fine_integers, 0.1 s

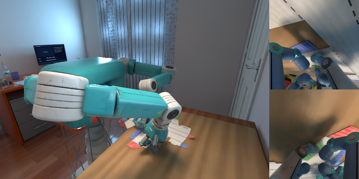R 441 -102 820, -30 18 -94, -81 47 35, 4, tips 0 2 121, 19 0 91, 0 19 91, -19 0 91. L 380 -43 821, 16 -51 -84, 7 86 -51, 6, tips 0 0 123, 19 0 91, 0 -19 91, -19 0 91. Base. Camera 615 -522 1220, -48 81 -34, 87 50 -3
44059,-10187,82001,14666,-25432,-4613,435,0,158,12084,1933,0,9083,0,1933,9099,-1942,0,9106,37986,-4284,82107,433,28591,-7868,599,0,15,12300,1921,0,9117,0,-1924,9102,-1921,0,9117,0,0,0

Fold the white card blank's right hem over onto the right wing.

43614,-10166,81671,14628,-25446,-4471,3989,0,-3430,13222,1986,0,9083,0,1980,9112,-1986,0,9083,38005,-4050,81774,401,28724,-7662,3144,0,2487,13161,1940,0,9134,0,-1918,9144,-1940,0,9134,9,0,0
